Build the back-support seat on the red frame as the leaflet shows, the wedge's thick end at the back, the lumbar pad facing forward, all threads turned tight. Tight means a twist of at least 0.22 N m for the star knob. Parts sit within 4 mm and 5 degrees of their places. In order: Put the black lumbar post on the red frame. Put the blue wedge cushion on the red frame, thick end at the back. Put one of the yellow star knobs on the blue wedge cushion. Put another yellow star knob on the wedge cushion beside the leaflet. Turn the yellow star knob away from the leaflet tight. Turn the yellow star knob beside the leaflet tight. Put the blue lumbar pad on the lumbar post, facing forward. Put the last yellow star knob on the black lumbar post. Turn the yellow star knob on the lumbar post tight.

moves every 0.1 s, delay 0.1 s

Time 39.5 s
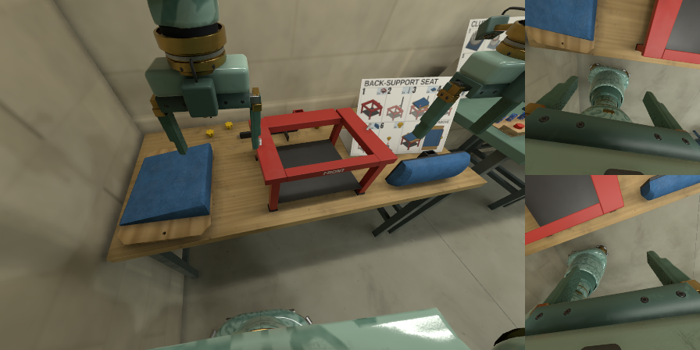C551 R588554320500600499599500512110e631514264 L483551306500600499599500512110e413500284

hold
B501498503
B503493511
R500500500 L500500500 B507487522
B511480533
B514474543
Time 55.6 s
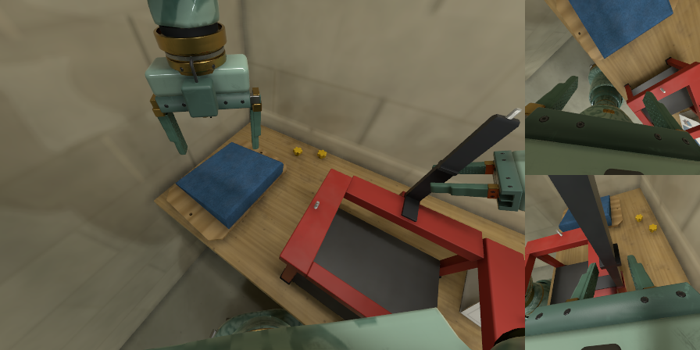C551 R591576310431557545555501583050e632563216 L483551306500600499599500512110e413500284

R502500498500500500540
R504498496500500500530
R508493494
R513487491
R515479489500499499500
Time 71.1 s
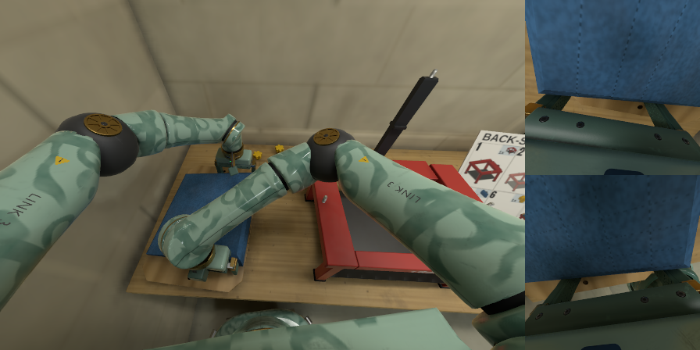C551 R468633274500600498599499490110e529554305 L478632353500600501401500510110e440544299

hold
R501499510 L501502489
R501495511 L500498489
R502490512 L500493491
R502484514502499500500 L500487493
R503479515 L499482495498499500500
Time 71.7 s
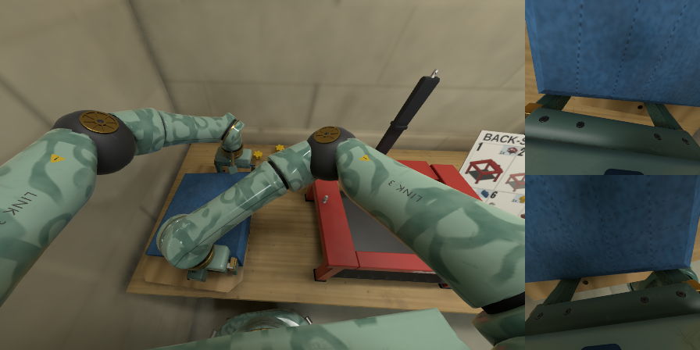C551 R468631273501600497600499490110e530551305 L478630353500600501400500510110e440541299

R503475517502498500500 L498478497498498500500
R504470519502497501500 L497474500499497500500
R506466520502496501500 L496470502499496501500
R507464521501495501500 L496467504499495500500
R510464521501494500500e519480508 L496467505499494500500
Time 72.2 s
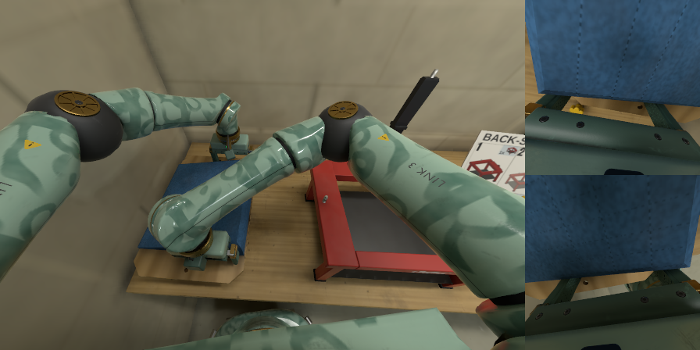C551 R470616278501600497600499496110e534540309 L475616357500600501400500504110e439534299

R513464521502492500500 L496467505498493500500
R516465521502491501500 L497467505498491500500
R520466519501490501500 L499468502499490500500
R524467516501489501500 L501470499500489500500
R527469514502488501500 L503472496499488500500
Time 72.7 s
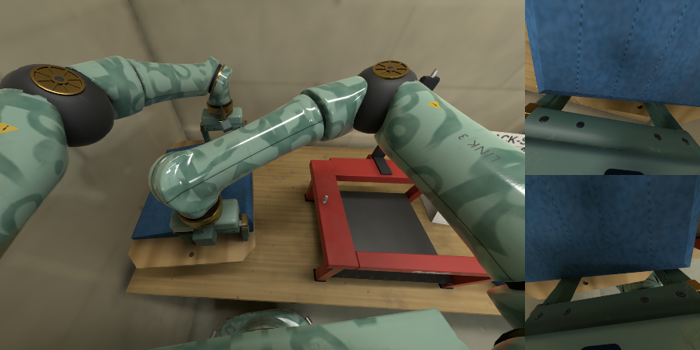C551 R479598284501600497599499512110e546529312 L472598363500600501401500488110e440526298

R530472513502488501500 L505474494499488500500
R533474511501487500500e537489501 L508476491499487499500
R534475510501486500500e540493500 L509477487499486499500
R535476510501485501500 L510478485499486499500
R536478509501485501500 L511480483499486499500
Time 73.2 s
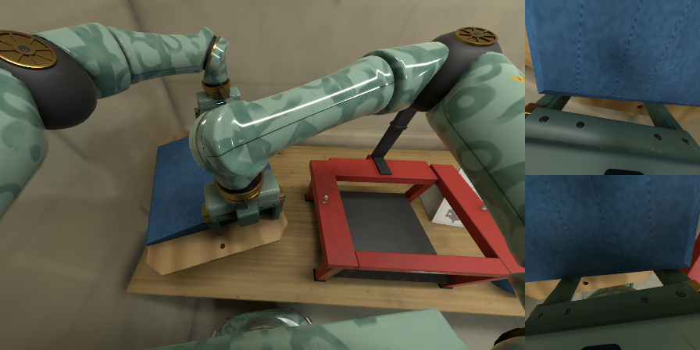C551 R497586287502600498594499535110e567523312 L472586362500600501406500465110e439518297

R536479509501485501500 L513480481499485499500
R536480509501485501500 L514480480499485499500
R535481509501485501500e541500488 L515481479499485498500
R533482509501485501500e539503487 L515482478499486498500
R528483509501487501500 L515483480499487499500
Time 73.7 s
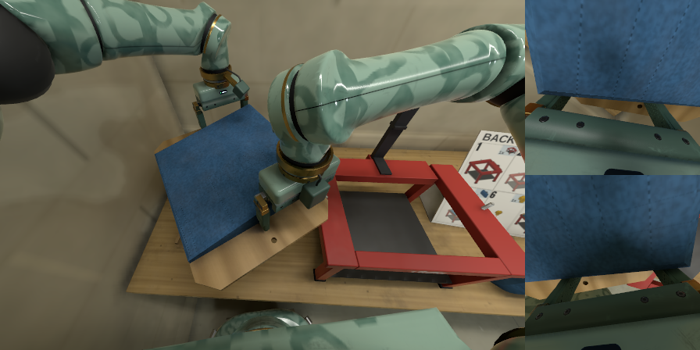C551 R518577290502600499581499558110e590521307 L475577355499600501418500442110e436509294

R523485508500488501500 L514485482499489499500
R521487508500489500500 L514489479498489499500
R517489507501491500500 L514493479497489499500
R512492505501493499500 L514495480496489499500
R508494504501494499500 L513497481496490499500
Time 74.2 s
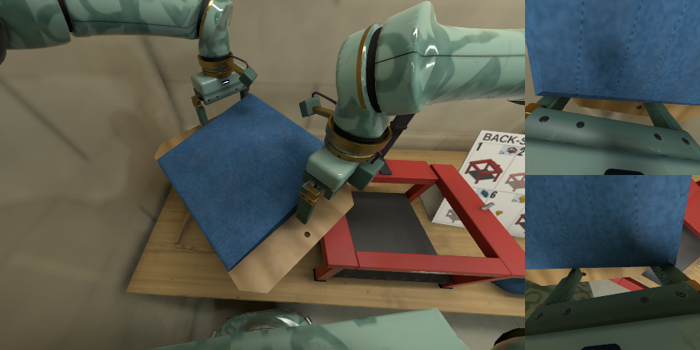C551 R530571293500600498571501570110e602521301 L478571352500600504425502433109e434504292

L512499482
R500496503
hold
hold
hold
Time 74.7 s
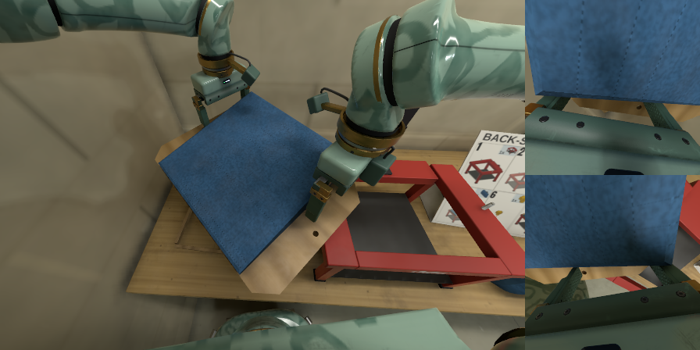C551 R532570293500600498571501571110e604521300 L478570350500600505427503432109e433503291

R498497505 L509501489
R498497510 L509501493
R497496516 L508500502
R495497520 L507498510
R494498522 L506498513
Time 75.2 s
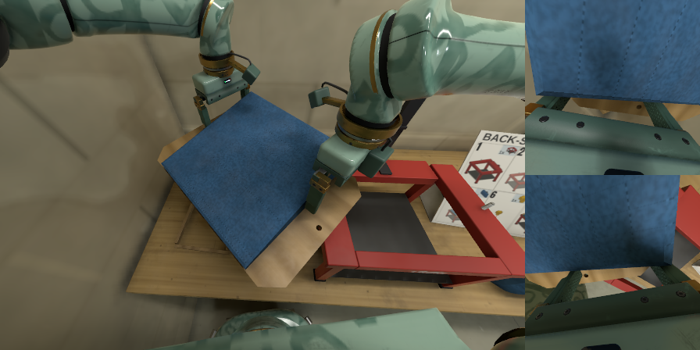C551 R532570299500600498572501569110e604522300 L478571354501600503429502430110e437506293

R494498521 L506498513
R494498516 L507498508497496500500
R495498510 L508498502
R496498506 L508497498
hold
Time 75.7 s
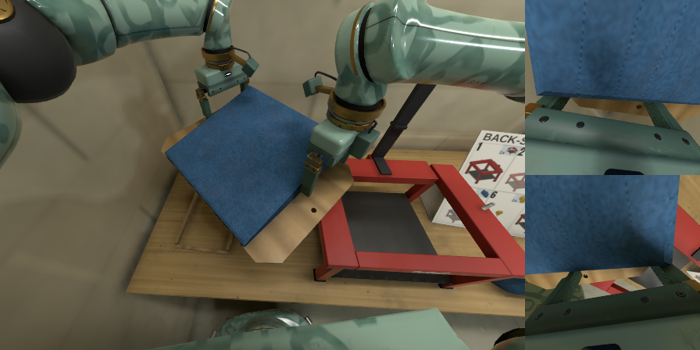C551 R531570305500600499572501570110e603523300 L477571361500600502429502430110e444512295

hold
hold
R496498501501496499500 L509498492497497500500
R496497502501497499500 L509498491497499500500
R496497504501498499500e494501504 L510499491496500500500
R496497506502500500500 L510499490
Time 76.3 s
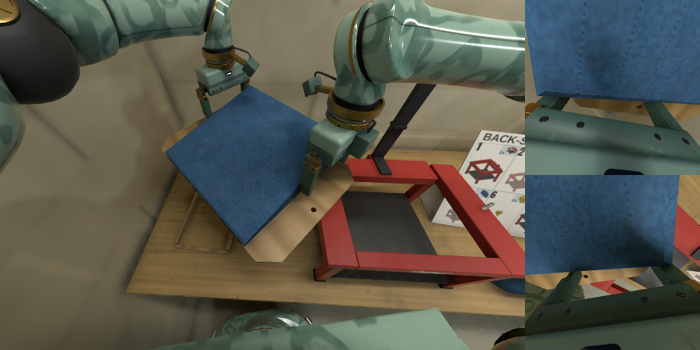C551 R531570305501600498573501569110e603523301 L478571361500600502428502430110e445512295

L510499490496500500500
hold
hold
hold
L510499489 B500500499
B499500498
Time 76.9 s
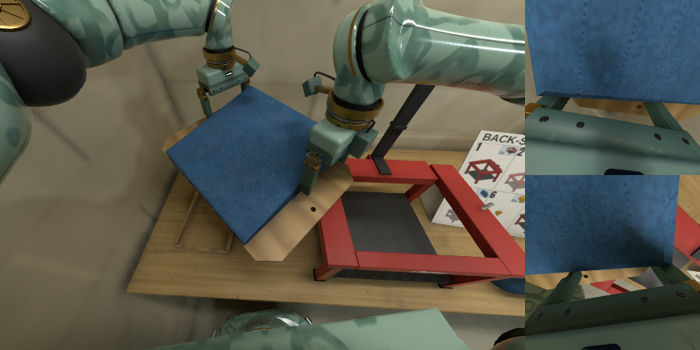C551 R531570306501600498573501569110e603524301 L478571361500600502428501430110e445513295

B497499498
B496498497
B495497496
B494496495
B493496494
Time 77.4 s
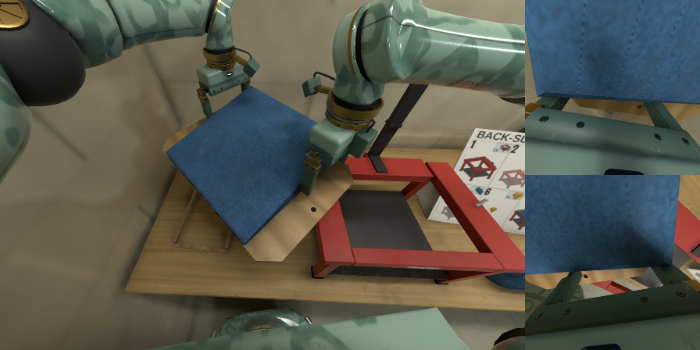C551 R531570306501600498572501569110e603524300 L478571361500600502428501431110e445512295

B492495494
B491495494
B491495493
B491495493
B492495494
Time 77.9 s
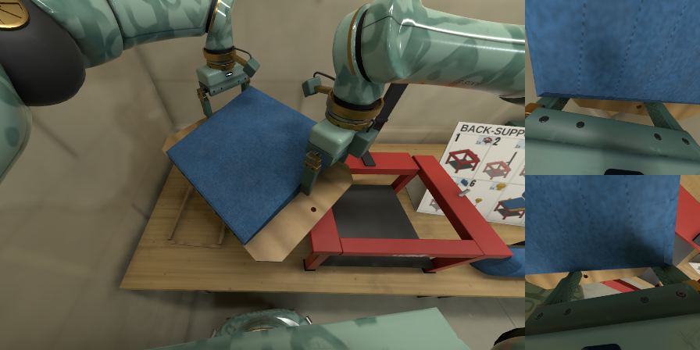C551 R531570306501600498572501569110e603524300 L478571361500600502428501431110e445513295

B492496494
B492496494
B494496495
B495497496
B496498497
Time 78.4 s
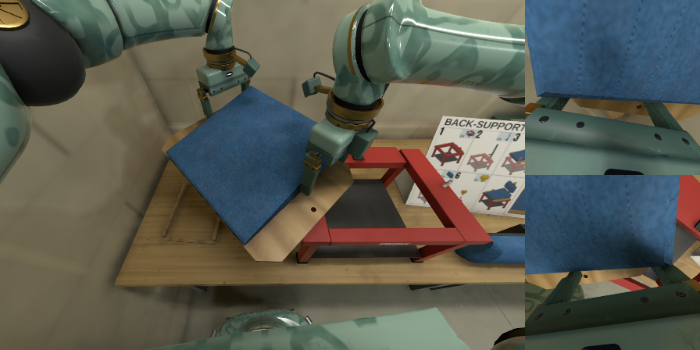C551 R531570306501600498572501569110e603524301 L478571361500600502428501431110e445513295

B497498498
hold
hold
B499499499
B497498497
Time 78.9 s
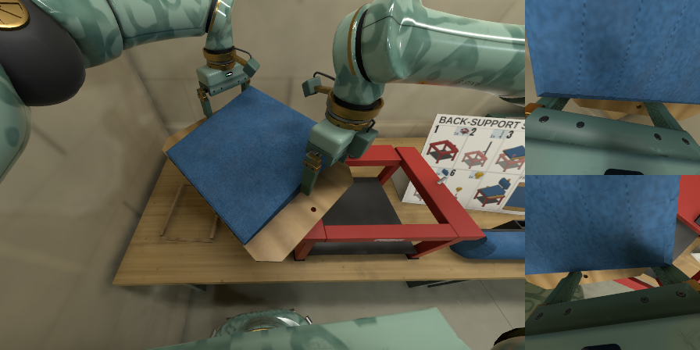C551 R531570306501600498572501569110e603524301 L478571361500600502428501431110e445513295

B495498496
B494497496
B494496495
B493496494
B492496494
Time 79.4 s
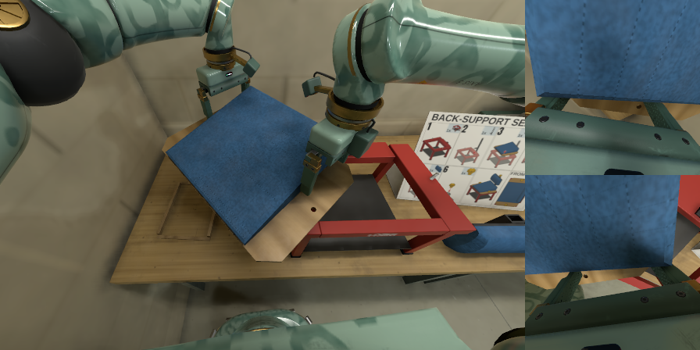C551 R531570306501600498572501569110e603524300 L478571361500600502428501431110e445512295

B491495494
B491495493
B492495493
B492495494
B492496494
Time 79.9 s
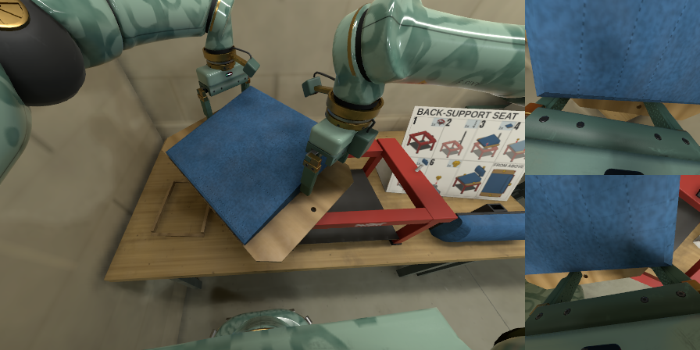C551 R531570306501600498572501569110e603524300 L478571361500600502428501431110e445512295

B493496494
B494496495
B495497496
B496498497
hold
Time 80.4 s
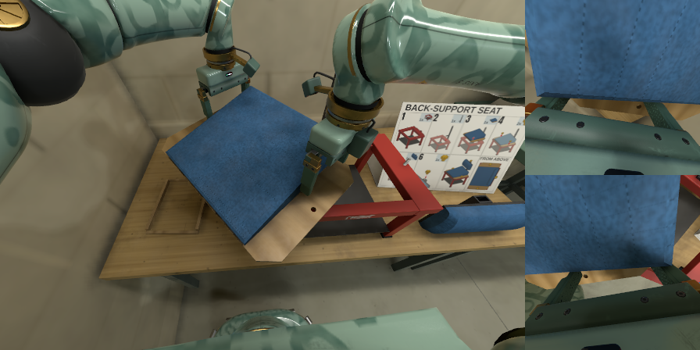C551 R531570306501600498572501569110e603524301 L478571361500600502428501431110e445513295

B499500500
B498499499
B497498497
B495497496
B493496495
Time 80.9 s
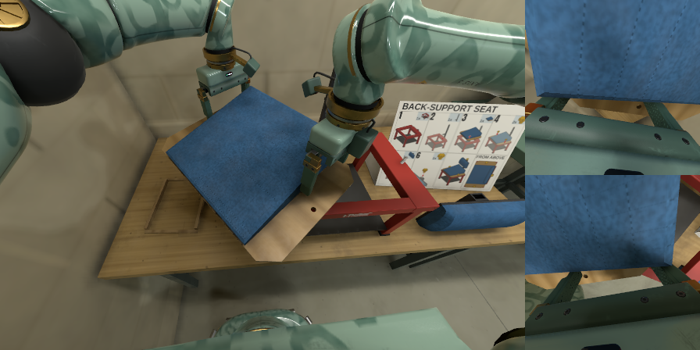C551 R531570306501600498572501569110e603524300 L478571361500600502428501431110e445512295

B493496494
B492496494
B493496495
B494497496
B496498497
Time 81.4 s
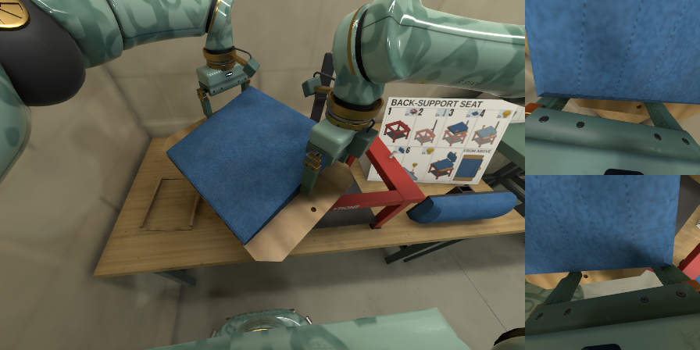C551 R531570306501600498572501569110e603524301 L478571361500600502428501431110e445513295

hold
hold
hold
hold
R499497506502499500500 L510498488
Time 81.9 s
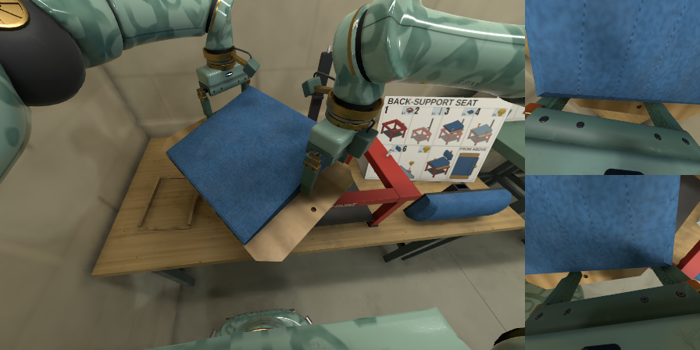C551 R531570306501600498572501569110e603524301 L478571361500600502428501431110e445512295

R503497508502498500500 L511499488496497499500
R508497511502496500500 L513500488496496499500
R511498514502494500500 L515500487496494500500
R516498517502492500500 L517500487496492500500
R519498520502490500500 L518501486496491499500
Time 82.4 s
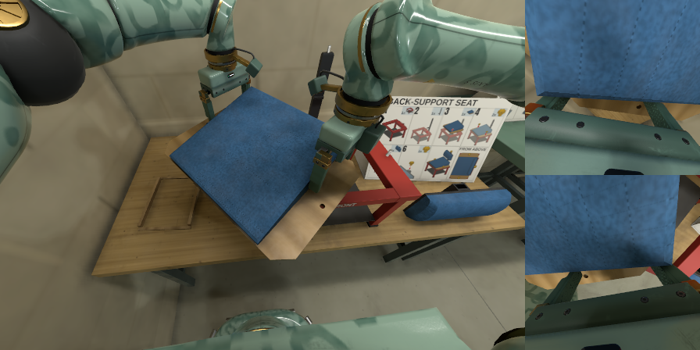C551 R537571309501600497566501575110e608526298 L479572360500600501434501425110e446512295

R523499523502488500500 L520501485496488499500
R526500526501486500500 L523501485496486499500
R526500527501485500500 L525501484495485498500
R525500528500485500500 L526502484495485498500
R522500528500484500500 L527501484496484498500
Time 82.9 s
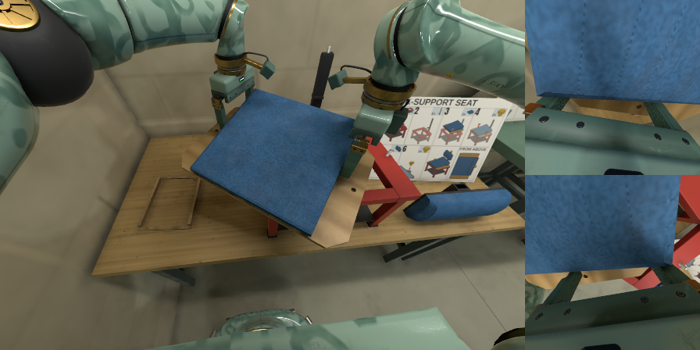C551 R553572322502600497547502588110e616532292 L485574357500600499454500411110e448513295

R521501529500483500500 L529501484496484498500
R519501529500483500500e497513504 L531500484496484498500
R517501529500483501500 L532500485495484497500
R513501529499482501500 L533500485495484497500
R511501529499482501500 L533499485496483497500e518508499
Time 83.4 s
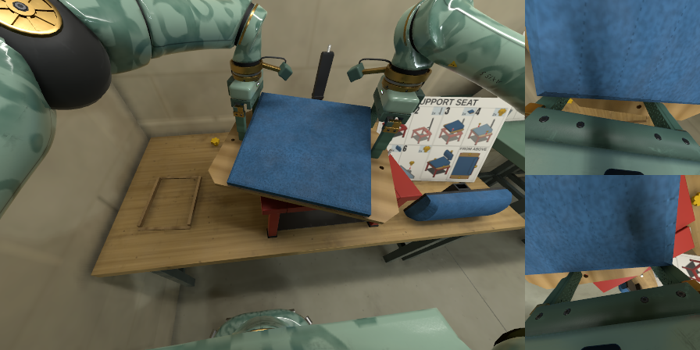C551 R567573337503600496524504597110e616536291 L493575354500600498478498402110e452513295

R507501525500483501500e488502510 L533499485496485497500e518509499
R503501522500485502500e488499511 L531498487496486497500
R498500518500487502500e487503512 L529498489497488497500
R494501514500488502500e488505510 L526498490497490496500
R491500510500491502500e489503509 L523497491497491496500
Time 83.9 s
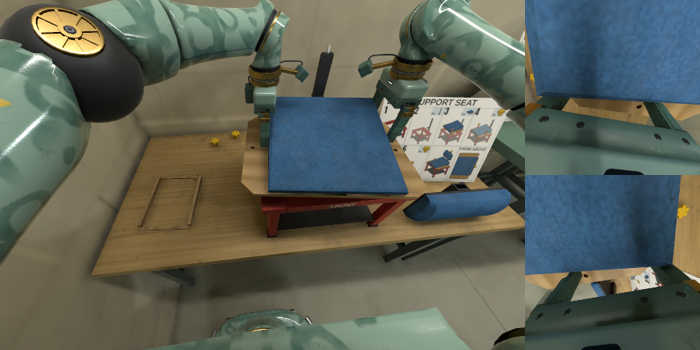C551 R579575353505600494499506600110e611538296 L504577350500600495502495400110e460517294

R488499506500492502500 L520496492498493497500
R485499502 L518497493498495497500
R483498499
L514496495
hold
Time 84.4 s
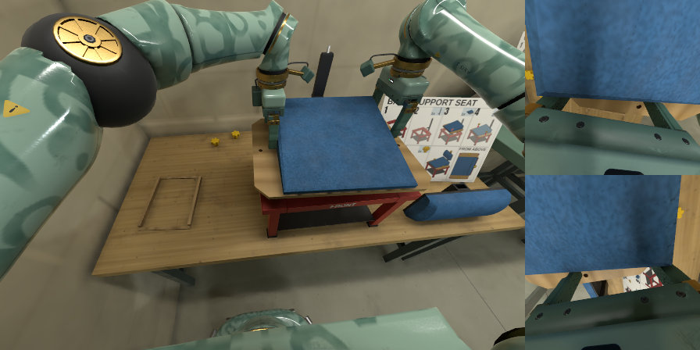C551 R581576357506600494494506600110e610539297 L506578349501600494508494400110e462518294

hold
R483498497 L513496495
R485498498500497502500 L512496496
R487498498500498502500 L510496496498499497500
R489498498500499502500 L509497496
R491498498
hold
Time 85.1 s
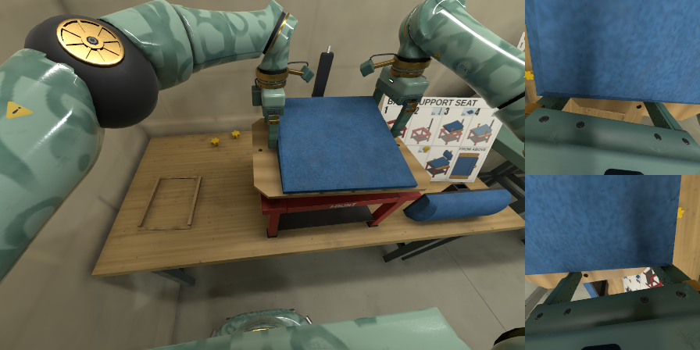C551 R581576357507600494494506600110e610539297 L506578349501600494508494400110e462518294

L508496496
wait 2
L508497496
R489499500 L508498496
R489501501501498501500 L508500496498498497500
R489502502500497501500 L508501495
R489503502 L508502495498498497500
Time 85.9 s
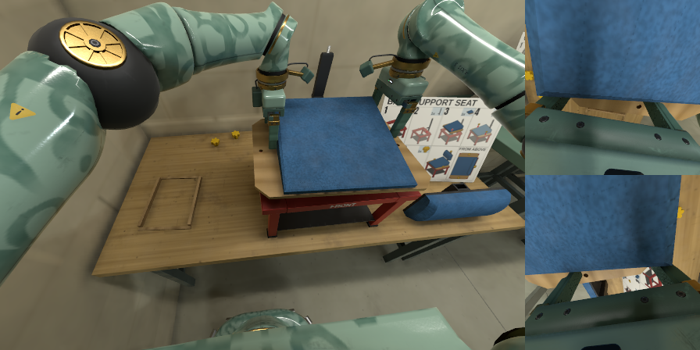C551 R582577358507600494493507600110e609540298 L506579349501600494509494401110e462519294

R489504501 L508503496498498497500
R489505501500497502500 L508504496498498497500
R489506502 L508505495
R488505501 L508505496499498497500
R489504500501498501500 L509503496
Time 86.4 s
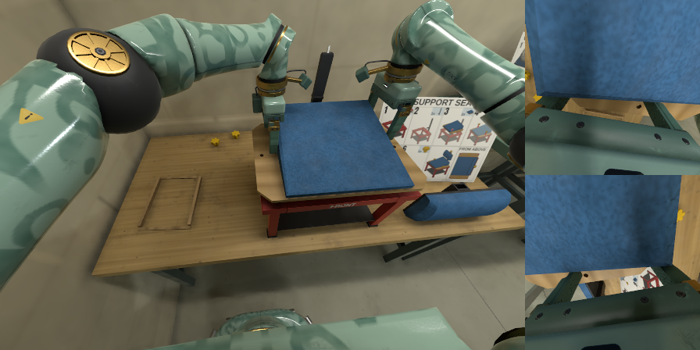C551 R581580359507600493491507599110e607542299 L506583349501600493512493401110e461521295

R489503499 L508501496
R489502499 L508500496
L508499497
R489499498
hold
